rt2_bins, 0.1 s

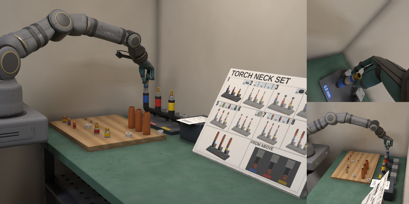R 679 195 160, 0 0 -100, 95 30 0, 1, tips 4 28 105, 23 47 105, 6 38 59. Base. Camera -169 -1265 396, 51 84 -18, 86 -52 1

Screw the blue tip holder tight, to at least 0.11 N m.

0 128 128 128 128 128 128 255 129 128 127 128 128 128 128 128 128 128 128 128
